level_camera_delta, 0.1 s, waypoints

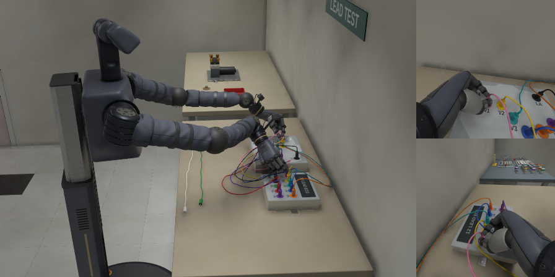R 281 926 1653, 63 78 -4, -7 0 -100, 0, tips 17 36 124, 17 56 125, 7 44 67, -10 42 60, -22 41 54. L 305 925 1962, 28 78 -56, -90 0 -44, 0, tips 16 -38 124, 16 -56 125, 7 -44 65, -10 -41 58, -22 -41 52. Base. Camera 1008, -1 43 90, 100 2 0

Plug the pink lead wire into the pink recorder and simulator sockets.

R477478496500500500510t498493500i499509501m500498504r500498508l500499504 L481477517500500500511t499510501i499491501m499500507r500502507l500502507 B500500500
